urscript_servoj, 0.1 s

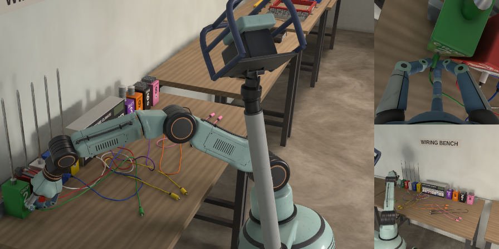R joints -42 41 52 -32 58 148, 604 416 45, 47 0 -88, -9 -99 -5, 5, tips 0 -18 146, 6 4 145, -4 5 141. Torso joints 80. Base. Camera -300 1491 1005, 32 -84 -45, -93 -37 3
servoj([-0.7327, 0.7206, 0.9042, -0.5516, 1.0144, 2.5835])
rq_move(246)
set_thumb([0.000, -0.018, 0.146])
set_index([0.006, 0.004, 0.145])
set_middle([-0.004, 0.005, 0.141])
set_torso([0.080])
set_base([0.000, 0.000, 0.0000])

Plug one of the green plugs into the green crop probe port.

servoj([-0.7186, 0.7512, 0.8463, -0.5392, 1.0299, 2.5562])
rq_move(211)
set_thumb([0.000, 0.011, 0.128])
set_index([-0.026, -0.015, 0.113])
set_middle([0.021, -0.013, 0.117])
set_base([0.000, 0.000, 0.0002])
